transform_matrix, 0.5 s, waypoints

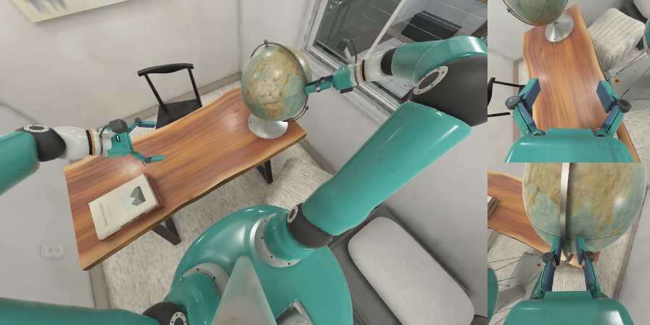R 417 -519 1082, 66 38 -65, 42 -90 -10, 26. L 493 40 1073, 5 -77 -63, -90 23 -36, 96. Camera 113 -33 1497, 38 -24 -90, -53 -85 0
right matrix: 0.622 0.417 0.663 0.417 0.205 -0.903 0.377 -0.519 0.756 -0.099 -0.647 1.082; gripper: 0.026
left matrix: -0.423 -0.905 0.050 0.493 -0.592 0.235 -0.771 0.040 0.686 -0.356 -0.635 1.073; gripper: 0.096

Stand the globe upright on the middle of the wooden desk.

right matrix: 0.622 0.417 0.663 0.418 0.204 -0.903 0.378 -0.519 0.756 -0.100 -0.647 1.082; gripper: 0.000
left matrix: -0.424 -0.904 0.050 0.493 -0.592 0.235 -0.771 0.040 0.686 -0.356 -0.635 1.073
